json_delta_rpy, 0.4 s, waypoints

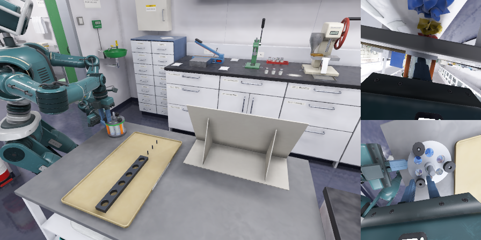R 367 -218 101, 0 0 -100, 71 -70 0, 29. L 376 -175 25, 53 -75 -39, 82 57 1, 0. Base. Camera 388 -1202 592, 33 81 -49, 92 -38 -2

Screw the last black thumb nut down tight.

{"right": {"position": {"x": 0.7, "y": -0.8, "z": -0.8}, "rotation": {"roll": 0.0, "pitch": 0.0, "yaw": -6.3}, "grip": 0.14}, "left": {"position": {"x": -1.1, "y": 1.7, "z": -11.6}, "rotation": {"roll": 1.5, "pitch": 1.4, "yaw": 0.0}}, "base": {"forward": 0.1, "left": 0.1, "turn_left": 0.0}}
